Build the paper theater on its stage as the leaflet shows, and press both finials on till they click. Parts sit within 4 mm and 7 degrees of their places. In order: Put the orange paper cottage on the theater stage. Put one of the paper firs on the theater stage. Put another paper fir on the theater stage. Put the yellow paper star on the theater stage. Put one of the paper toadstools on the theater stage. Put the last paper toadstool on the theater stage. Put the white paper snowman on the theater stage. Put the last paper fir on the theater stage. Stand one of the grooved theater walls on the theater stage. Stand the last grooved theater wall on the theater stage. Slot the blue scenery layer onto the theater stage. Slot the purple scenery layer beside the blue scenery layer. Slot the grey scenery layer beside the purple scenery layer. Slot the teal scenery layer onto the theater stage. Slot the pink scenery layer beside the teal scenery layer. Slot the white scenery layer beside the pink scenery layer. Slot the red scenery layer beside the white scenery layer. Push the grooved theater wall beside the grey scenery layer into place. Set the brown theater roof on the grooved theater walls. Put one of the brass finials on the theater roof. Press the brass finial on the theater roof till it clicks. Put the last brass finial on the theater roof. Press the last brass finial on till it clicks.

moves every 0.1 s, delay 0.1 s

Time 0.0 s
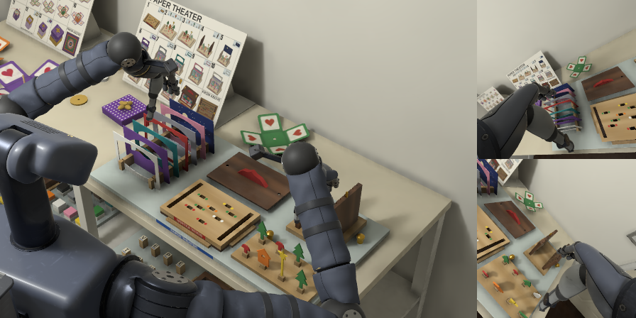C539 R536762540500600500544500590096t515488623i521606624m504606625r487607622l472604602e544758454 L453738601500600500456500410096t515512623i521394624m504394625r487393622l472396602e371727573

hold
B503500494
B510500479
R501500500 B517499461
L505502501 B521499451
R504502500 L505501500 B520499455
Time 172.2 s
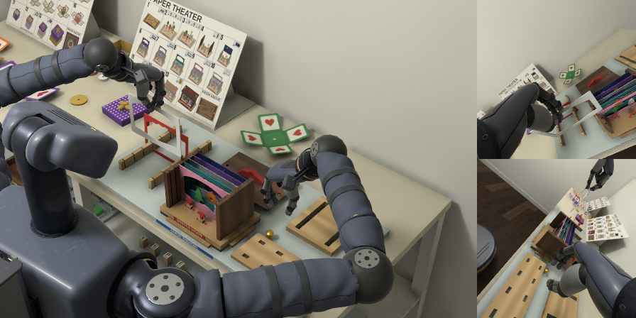C539 R522769544501600500426500567028t515525625i524568626m506568625r490540566l478539559e551725452 L449741601505600506434507425000t515460624i523447625m505448625r490457556l478459551e355723584

L536494462
L535497463e541487502
L532501466
L527505471
L518512481
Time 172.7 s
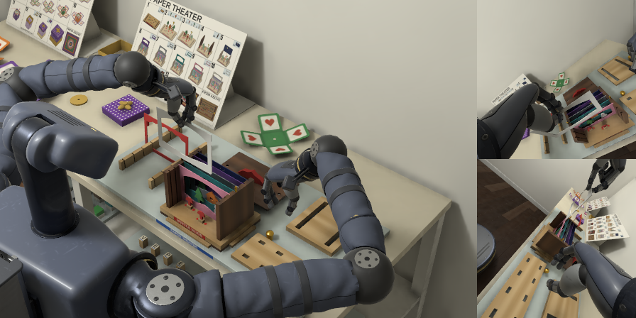C539 R522769544500600500426500567028t515525625i524568626m506568625r490540566l478539559e551725452 L469738581505600506433507426000t515460624i523447625m505448625r490457556l478459551e377717587

L509519490
L503518496
L500514500
L499508500t500487495i498507497
L499504500
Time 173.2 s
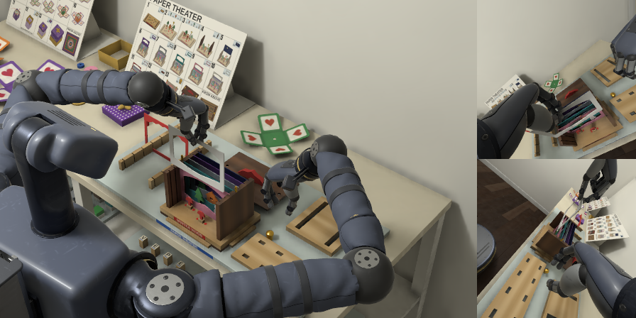C539 R522769544501600500426500567028t515525625i524568626m506568625r490540566l478539559e551725452 L474747575505600505433507426000t515460624i523447625m505448625r490457556l478459551e383721587

L500502500
hold
hold
hold
L502503502
L503507504500501500500
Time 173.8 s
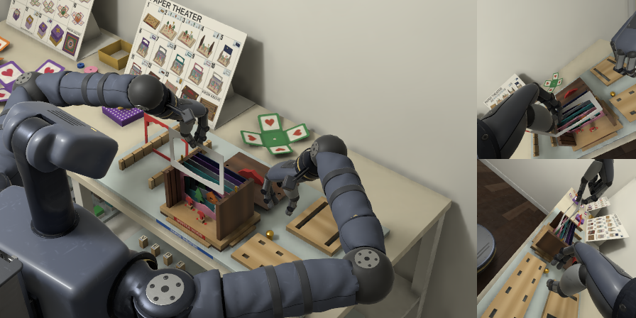C539 R522769544500600500426500567028t515525625i524568626m506568625r490540566l478539559e551725452 L474747575505600505433507426000t514460623i523447625m505448625r490457556l478459551e383721587

L503511503
L501512501
L499509499501500499500
L499505499
L500502499
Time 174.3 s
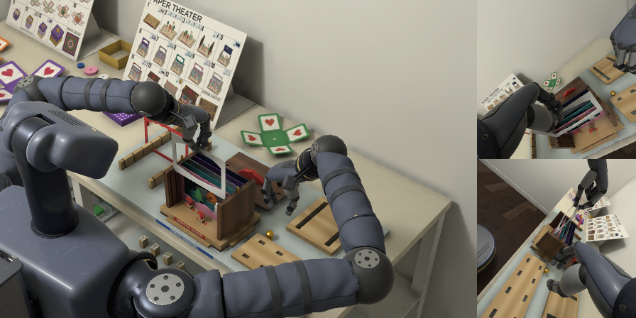C539 R522769544500600500426500567028t515525625i524568626m506568625r490540566l478539559e551725452 L475753576506600506433508426000t514460623i523447625m505448625r490457556l478459551e383725587

hold
hold
hold
L499492500
L499485500501500500500
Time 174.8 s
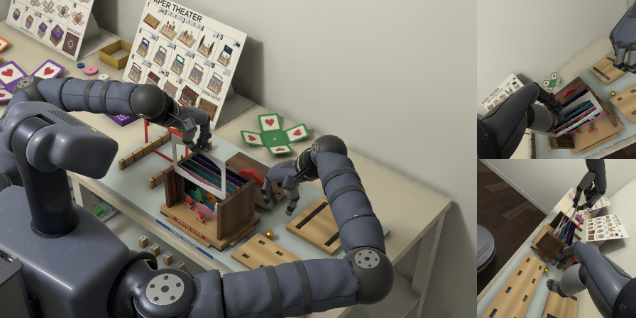C539 R522769544500600500426500567028t515525625i524568626m506568625r490540566l478539559e551725452 L475752576506600506433508426000t514460623i523447625m505448625r490457556l478459551e383724587

L499485498
L499491497501501500500e500492499
hold
hold
L499501500
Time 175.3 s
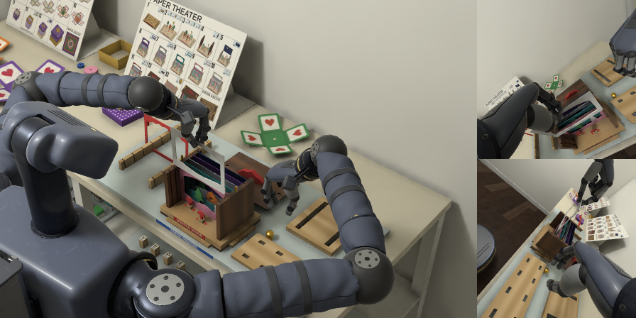C539 R522769544500600500426500567028t515525625i524568626m506568625r490540566l478539559e551725452 L474748575506600508432510427000t514460623i523447625m505448625r490457556l478459551e383721587

hold
L500501500
L500501500
Lt499487496i499506498m500508496
hold
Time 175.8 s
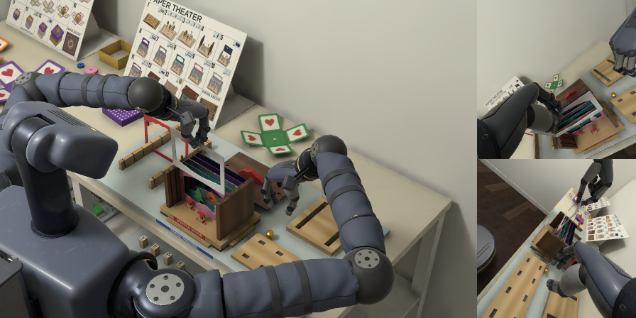C539 R522769544500600500426500567028t515525625i524568626m506568625r490540566l478539559e551725452 L474748576506600508432510427000t514460624i523447625m505448625r490457556l478459551e383721587

hold
hold
L500502500500499500500
L500504500
L500508500
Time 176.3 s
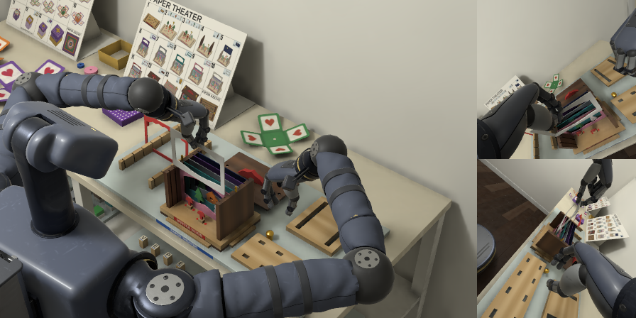C539 R522769544500600500426500567028t515525625i524568626m506568625r490540566l478539559e551725452 L474749576506600508433510427000t514460624i523447625m506448625r490457556l478459551e383722587

L500510500
L500509501
L501506501499500500500
hold
hold
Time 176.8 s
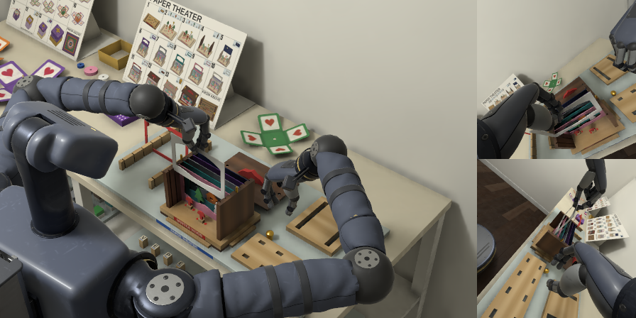C539 R522769544500600500426500567028t515525625i524568626m506568625r490540566l478539559e551725452 L475753576506600507433509427000t514460624i523447625m506448625r490457556l478459551e383724587

hold
L500491500
L500484500
L499485498
L499491497
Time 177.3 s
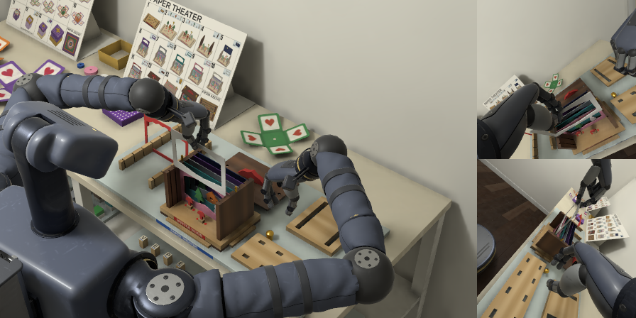C539 R522769544500600500426500567028t515525625i524568626m506568625r490540566l478539559e551725452 L475749576506600507433509427000t514460624i523447625m506448625r490457556l478459551e383722587

L499496498
hold
L500501500
L500501500
L500501500
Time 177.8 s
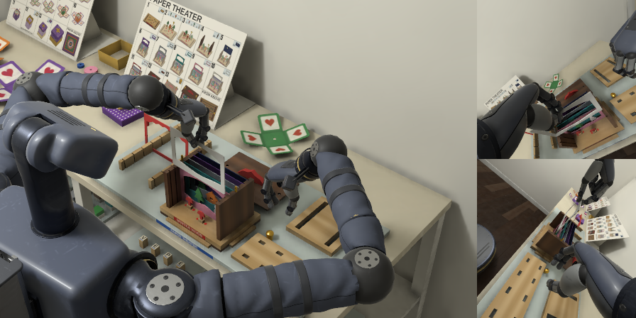C539 R522769544500600500426500567028t515525625i524568626m506568625r490540566l478539559e551725452 L474747575506600507433509427000t514460624i523447625m506448625r490457556l478459551e383721587

hold
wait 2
L500503500t501487495
L500507501
L500510501
L500511500
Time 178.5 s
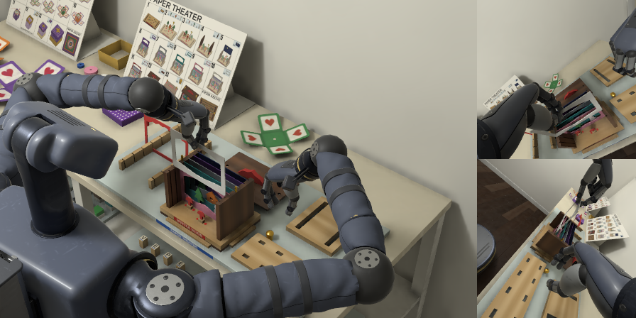C539 R522769544500600500426500567028t515525625i524568626m506568625r490540566l478539559e551725452 L475749575506600507433509427000t514460624i523447625m506448625r490457556l478459551e383723587

L500510501499500501500
L500506502498500501500
hold
L500500501
L500500500
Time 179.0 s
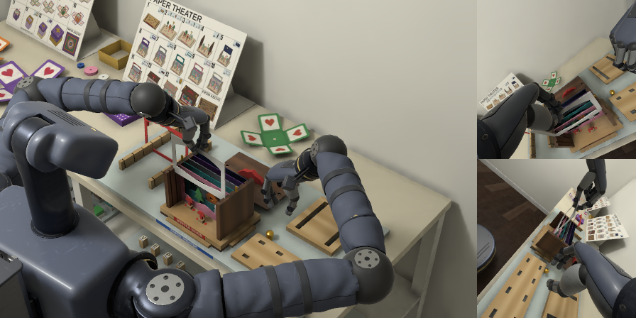C539 R522769544500600500426500567028t515525625i524568626m506568625r490540566l478539559e551725452 L475753576505600505433507426000t514460624i523447625m506448625r490457556l478459551e383725587

hold
hold
hold
L500503500
L500508500
L499515499e496505501
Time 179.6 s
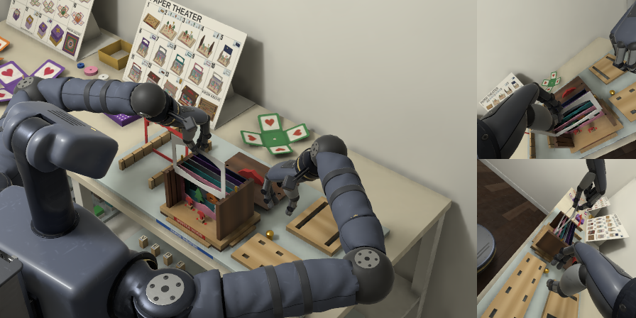C539 R522769544500600500426500567028t515525625i524568626m506568625r490540566l478539559e551725452 L475754576505600505433507426000t514460624i523447625m506448625r490457556l478459551e383725587

L499521499e496508501
L499525500e496511501
L500527500
L499528499501501500500
L499527499501501499500
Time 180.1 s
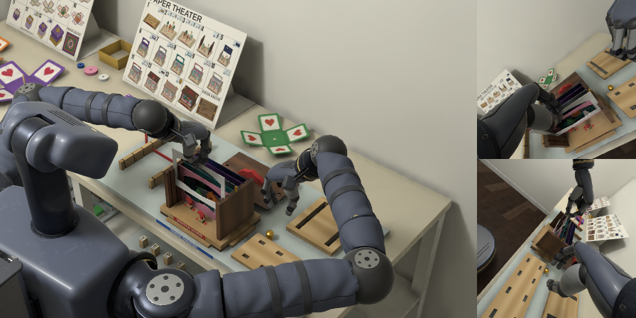C539 R522769544500600500426500567028t515525625i524568626m506568625r490540566l478539559e551725452 L474765576505600505433507426000t514460624i523447625m506448625r490457556l478459551e381730588

L499523500
L500518499
L500512499
L500507499
hold
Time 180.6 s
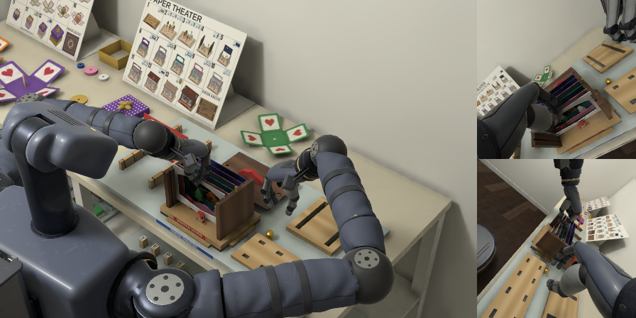C539 R522769544500600500426500567028t515525625i524568626m506568625r490540566l478539559e551725452 L474777576506600506432508427000t514460624i523447625m506448625r490457556l478459551e380737588

hold
L500500500
hold
Lt500490496i499505498m500506497
L499500499t500497499i500502499m500502499
Lt500501500i500499500m500499500
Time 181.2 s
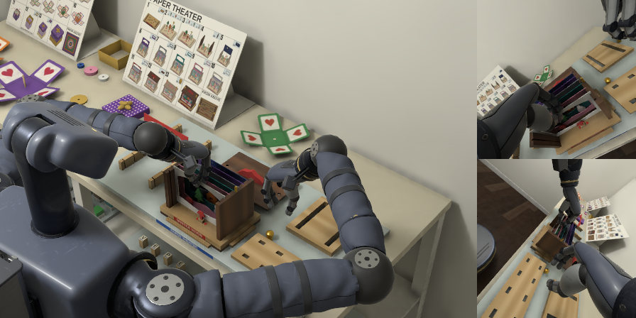C539 R522769544500600500426500567028t515525625i524568626m506568625r490540566l478539559e551725452 L474777576506600506432508427000t514460624i523447625m506448625r490457556l478459551e380737588

Lt500502500i500498500m500498500
Lt500503500i500497500m500497500
hold
Lt500501500
L500498500
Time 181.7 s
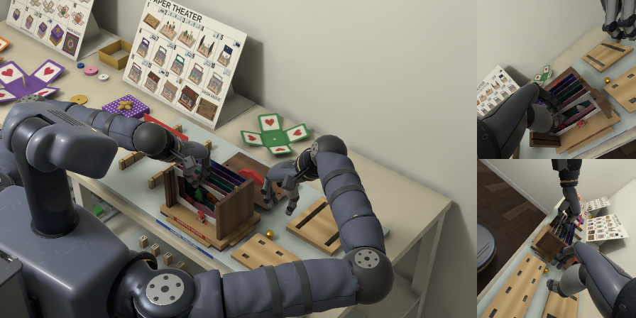C539 R522769544500600500426500567028t515525625i524568626m506568625r490540566l478539559e551725452 L474777575506600506432508427004t514463624i523444625m506445625r490457556l478459551e380737588

L499492500
L499484503m500498500
L495479513t500501500i500499500r500501502l501502503
L490477526t501504500i500496500m500496500r500502506l501502505e481485501
L485481538500499500500t501505500i500495500m500495500r500502504l500501504
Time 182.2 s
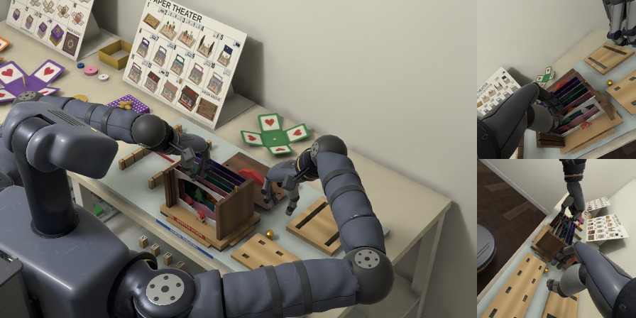C539 R522769544500600500426500567028t515525625i524568626m506568625r490540566l478539559e551725452 L473771578506600506432508427005t514463624i523443625m506442625r490457556l478459551e379734588

L482486547r500501506l500500502
L481491550t500503500r500501505l500500502
L480494550
L480496550
L481497551r500500501l501500502e483499497
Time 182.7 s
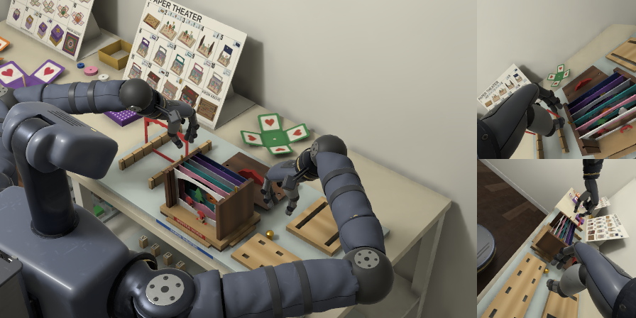C539 R522769544500600500426500567028t515525625i524568626m506568625r490540566l478539559e551725452 L464764602505600506433508427016t515469624i523438625m506438625r490460565l478461557e364732587

L481499551500499500500r500500501e487498498
L481501550e491499499
L481505549l500500501
L481510548
L484519539
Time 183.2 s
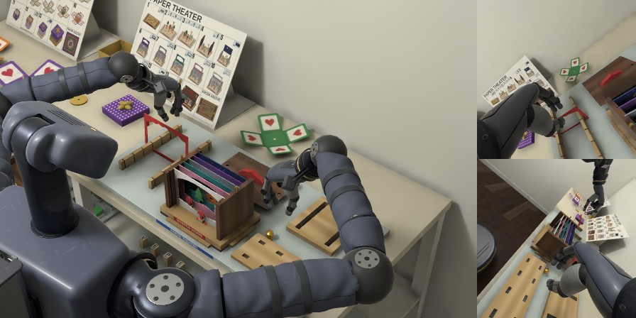C539 R522769544500600500426500567028t515525625i524568626m506568625r490540566l478539559e551725452 L453764629505600505433507426016t515469624i523438625m506438625r490460566l479461559e358732585

L489526528
L495533515
L499534505
L500527500
L499517499
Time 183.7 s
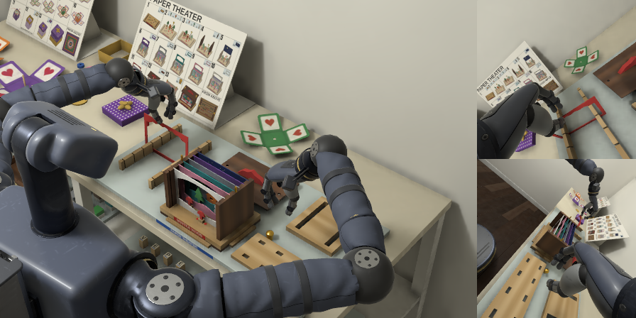C539 R522769544500600500426500567028t515525625i524568626m506568625r490540566l478539559e551725452 L448779643505600505433508426016t515469624i523438625m506438625r490460566l478461559e358738585

L499508499
L500503500
hold
L501500500500500501500
L500500499
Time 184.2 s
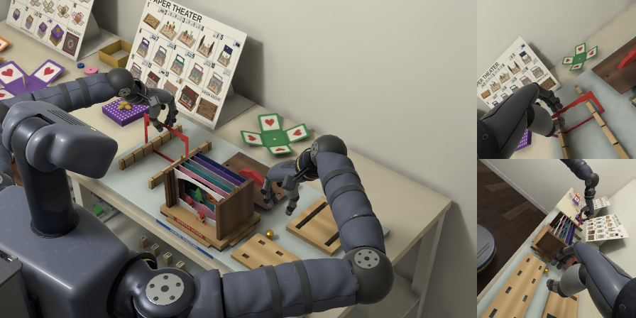C539 R522769544500600500426500567028t515525625i524568626m506568625r490540566l478539559e551725452 L448784643505600506433508426016t515469624i523438625m506438625r490460566l478461559e358740585

hold
Lt500497500i500504500m500504500
Lt500496500i500505500m500505500
Li500505500m500505500
Lt500496500i500505500m500505500
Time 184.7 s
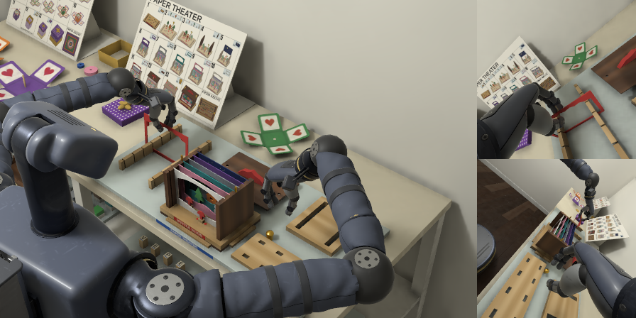C539 R522769544500600500426500567028t515525625i524568626m506568625r490540566l478539559e551725452 L448784642505600506433507426011t515467624i523441625m506441625r490460566l478461559e358740585

Lt500497500i500505500m500505500
Lt500497500i500505500m500505500
Lt500496500i500504500m500505500
Lm500503500
Lt500497499i500502499m500501499
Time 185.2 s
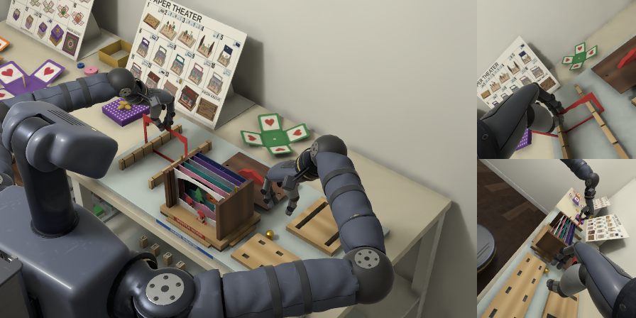C539 R522769544500600500426500567028t515525625i524568626m506568625r490540566l478539559e551725452 L448784642505600506433507426000t515463625i524448626m506448626r490460566l478461559e358740585

Lt501491497i499505498m500504497r500500498l501500498
Lt502485494i498507497m499506496r500500497
Li498507497m499507496l501499497
Lt502485495i498508497m499508497r500500497
L500499500r500500497l501500498
Lr500500497l500500498
L500498500m500507496r500500497l500500498
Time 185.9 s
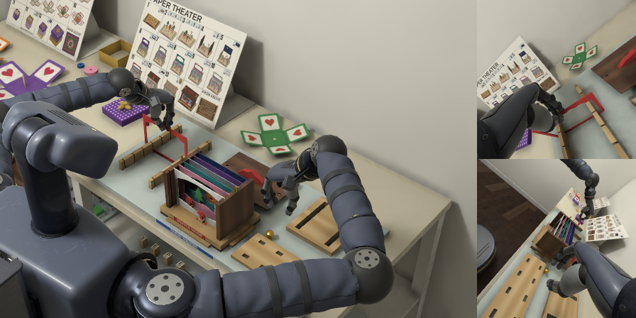C539 R522769544500600500426500567028t515525625i524568626m506568625r490540566l478539559e551725452 L448784642505600506433507426000t515461624i524449625m506449626r490460561l479460555e358740585

L500496500
L500490500r500499497l500499498
L500483500e500490501
L500469499
L501458497t501485494r500499499l500499499
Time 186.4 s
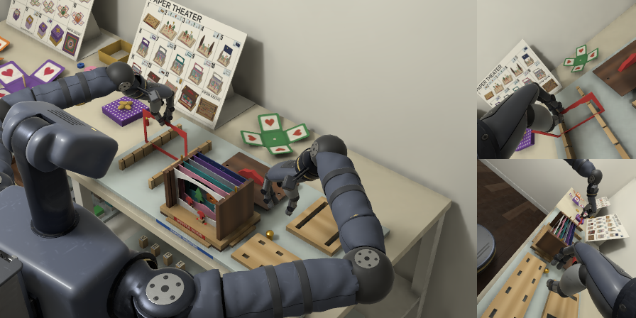C539 R522769544500600500426500567028t515525625i524568626m506568625r490540566l478539559e551725452 L448778643505600506433507426000t515461624i524449626m507449625r490459558l478459552e358738585

L502452492
L505452486
L507456478r500499499l500500499
L510461470e503482500
L512467463e504483500
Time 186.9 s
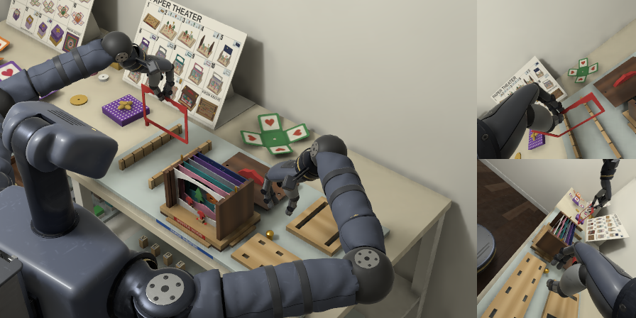C539 R522769544500600500426500567028t515525625i524568626m506568625r490540566l478539559e551725452 L451752633505600506433508426000t515461624i524449625m507449625r490458556l478458551e359727586

L513473459e505486500
L514479456e505489500
L515484454e510491501
L515487453e512490501
L516490452e514489501
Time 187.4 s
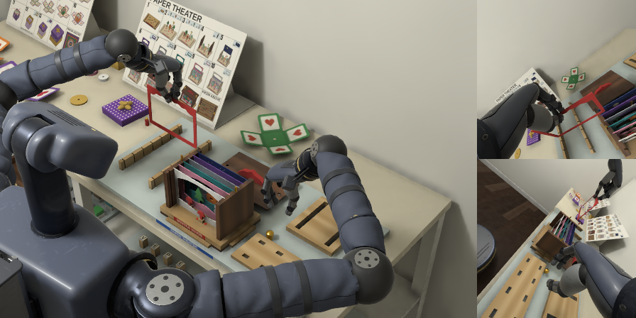C539 R522769544500600500426500567028t515525625i524568626m506568625r490540566l478539559e551725452 L459741609505600506433508426000t515461624i524449625m507449625r490458556l478458551e363721586

L516491452500499500500
L516492451
L515493452
L515496453
L514500458
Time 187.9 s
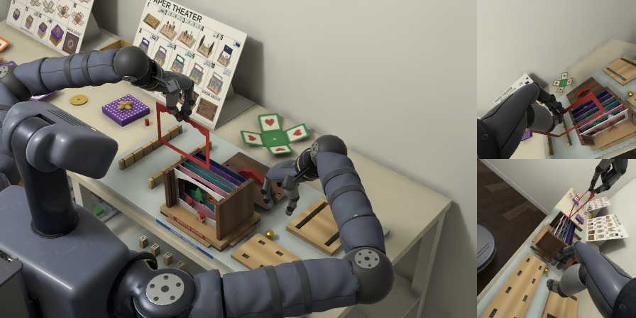C539 R522769544500600500426500567028t515525625i524568626m506568625r490540566l478539559e551725452 L467737583505600507434508425000t515461624i524449625m507449625r490458556l478458551e375715586

L511506465e518493499
L506515479
L503521491499500500500
L501520498
L500514500
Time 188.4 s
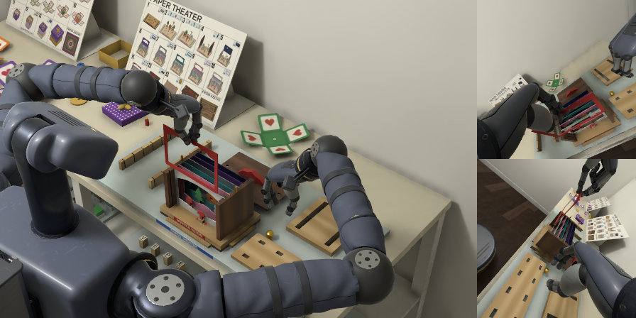C539 R522769544500600500426500567028t515525625i524568626m506568625r490540566l478539559e551725452 L471744572505600506434508425000t515461624i524449625m507449625r490458556l478458551e381715586

L499508500
L500504499
L500502500
hold
Lt502485494r499499499
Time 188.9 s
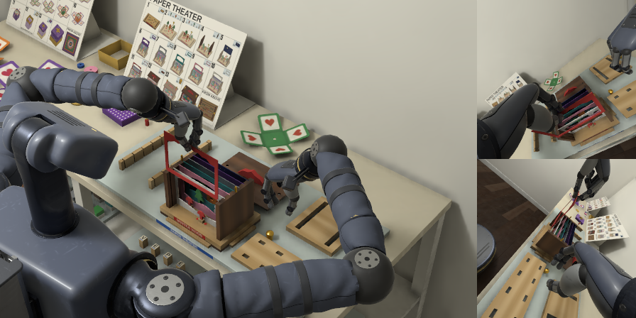C539 R522769544500600500426500567028t515525625i524568626m506568625r490540566l478539559e551725452 L471747572505600506434508425000t515461624i524449625m507449625r490458556l478458551e381718587

hold
hold
L501501502501500499500
L501503504502500498500
L501507503
L500510501
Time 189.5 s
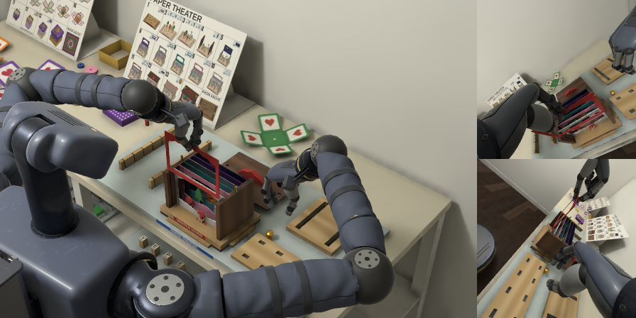C539 R522769544500600500426500567028t515525625i524568626m506568625r490540566l478539559e551725452 L471749574507600507434510425000t515461624i524449625m507449625r489457556l478458551e380719587

L500509498501501499500
L499506497502501499500
hold
hold
L500500500
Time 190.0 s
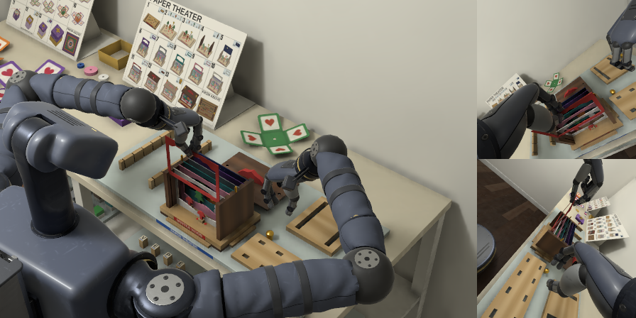C539 R522769544500600500426500567028t515525625i524568626m506568625r490540566l478539559e551725452 L471752573508599509434512426000t515461624i524449625m507449625r489457556l478458551e380720587

hold
L500501500
L500504500
L500508500
L500516500
L499523500
L499527500e498512501
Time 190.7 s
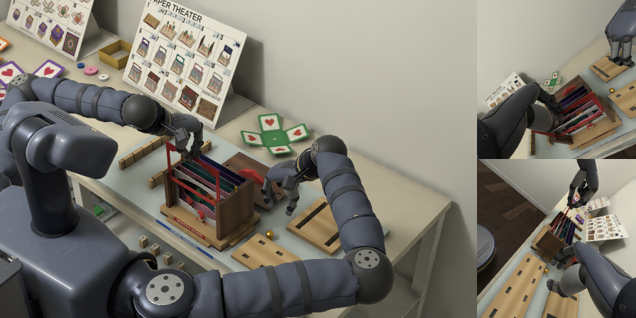C539 R522769544500600500426500567028t515525625i524568626m506568625r490540566l478539559e551725452 L471758573507599509434512426000t515461624i524449625m507449625r489457556l478458551e379724587

L500529500e498512501
L500529499e501513500
L500528499e501516500
L500524500e501512500
L499520500
